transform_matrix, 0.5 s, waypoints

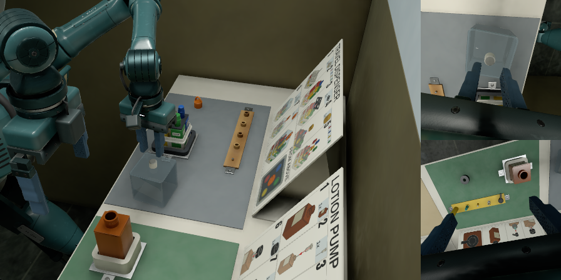R 371 -189 318, 0 0 -100, 0 100 0, 110. L 385 114 131, 0 1 -100, -98 18 0, 30. Base. Camera 681 -582 743, -18 76 -62, 97 23 1
right matrix: -1.000 0.000 0.001 0.371 0.000 1.000 0.000 -0.189 -0.001 0.000 -1.000 0.318; gripper: 0.110
left matrix: -0.179 -0.984 0.003 0.385 -0.984 0.179 0.009 0.114 -0.009 -0.002 -1.000 0.131; gripper: 0.030
base: 0.000 0.000 0.000

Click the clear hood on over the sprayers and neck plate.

right matrix: -1.000 0.000 0.001 0.371 0.000 1.000 0.001 -0.189 -0.001 0.001 -1.000 0.318
left matrix: -0.173 -0.985 0.004 0.386 -0.985 0.173 0.003 0.107 -0.003 -0.004 -1.000 0.130
